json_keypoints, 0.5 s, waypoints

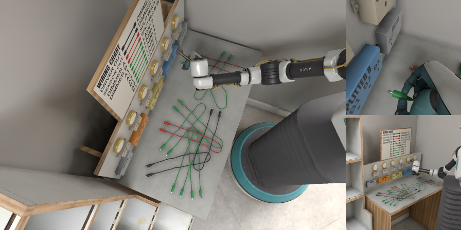R 469 -553 841, 45 -17 -88, -62 -76 -17, 1, tips 18 35 106, 18 56 108, 6 45 62, -11 43 56, -22 42 51. Base. Camera 617 36 1985, -2 -29 -96, -97 25 -6
{"arm": {"points": [415.7, -533.1, 946.3, 476.0, -545.4, 842.8, 462.9, -561.5, 839.2], "thumb": [17.6, 34.6, 105.8], "index": [18.5, 56.4, 108.0], "middle": [6.4, 44.9, 62.5], "ring": [-10.5, 43.3, 55.6], "little": [-21.9, 41.7, 51.0]}, "base": [0.0, 0.0, 0.000]}

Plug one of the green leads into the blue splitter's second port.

{"arm": {"points": [425.6, -540.4, 946.3, 486.5, -552.8, 843.1, 474.1, -568.1, 839.6], "thumb": [17.9, 38.8, 103.7], "index": [19.3, 51.1, 105.0], "middle": [6.5, 44.9, 62.4], "ring": [-10.8, 43.7, 55.3], "little": [-21.1, 40.8, 51.8]}, "base": [0.0, 0.1, 0.000]}
